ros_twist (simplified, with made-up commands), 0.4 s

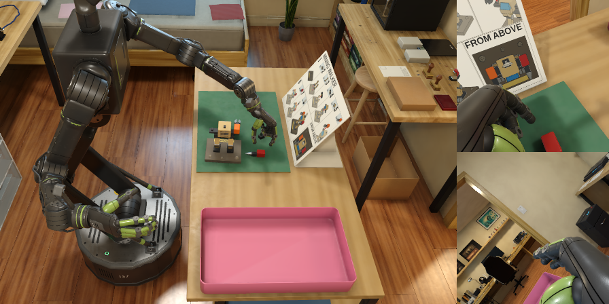R 219 -539 1097, 87 49 4, 49 -87 10, 96, tips 15 -12 123, 21 106 124, 4 106 125, -13 107 122, -28 104 102. L 606 -64 866, -12 -40 -91, -99 7 10, 31, tips 15 -15 124, 15 -79 125, 6 -44 74, -10 -40 66, -21 -39 60. Base. Camera 383 -1183 1963, 6 69 -72, 100 -4 4

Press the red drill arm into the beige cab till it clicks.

right_twist: {linear: {x: 0.000, y: 0.000, z: 0.000}, angular: {x: 0.00, y: 0.00, z: 0.00}}
right_gripper: {position: 0.096}
right_thumb: {thumb_x: 0.000, thumb_y: 0.000, thumb_z: 0.000}
right_index: {index_x: 0.000, index_y: 0.000, index_z: 0.000}
right_middle: {middle_x: 0.000, middle_y: 0.000, middle_z: 0.000}
right_ring: {ring_x: 0.000, ring_y: 0.000, ring_z: 0.000}
right_little: {little_x: 0.000, little_y: 0.000, little_z: 0.000}
left_twist: {linear: {x: -0.009, y: -0.035, z: -0.069}, angular: {x: 0.00, y: 0.00, z: 0.00}}
left_gripper: {position: 0.023}
left_thumb: {thumb_x: 0.001, thumb_y: -0.014, thumb_z: -0.001}
left_index: {index_x: 0.001, index_y: 0.016, index_z: -0.001}
left_middle: {middle_x: 0.000, middle_y: 0.000, middle_z: 0.000}
left_ring: {ring_x: 0.000, ring_y: 0.000, ring_z: 0.000}
left_little: {little_x: 0.000, little_y: 0.000, little_z: 0.000}
cmd_vel: {linear: {x: 0.000, y: 0.000}, angular: {z: 0.000}}
